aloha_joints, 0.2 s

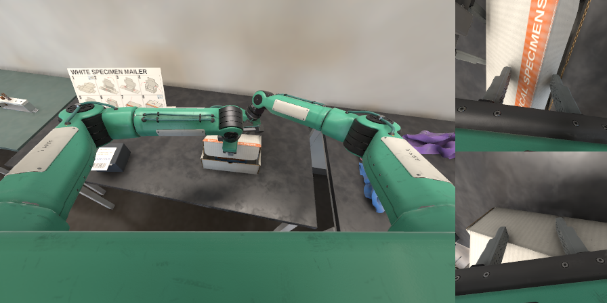R joints 68 22 -88 65 104 -62 37, 670 -39 862, -12 51 -85, -10 -86 -50, 70. L joints 73 19 -91 106 54 -85 -8, 541 -16 942, 31 -4 -95, -94 11 -31, 58. Torso joints 717. Base. Head 0 55. Camera 128 0 1497, 57 0 -82, 0 -100 0
[1.271, 0.331, -1.597, 1.848, 0.948, -1.480, -0.141, 0.53, 1.192, 0.381, -1.536, 1.128, 1.823, -1.084, 0.649, 0.64, 0.717, 0.000, 0.000, 0.000, 0.002, 0.961]

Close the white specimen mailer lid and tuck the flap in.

[1.254, 0.337, -1.634, 1.884, 0.825, -1.463, -0.087, 0.46, 1.192, 0.380, -1.535, 1.126, 1.826, -1.087, 0.649, 0.64, 0.717, 0.000, 0.000, 0.000, 0.003, 0.960]
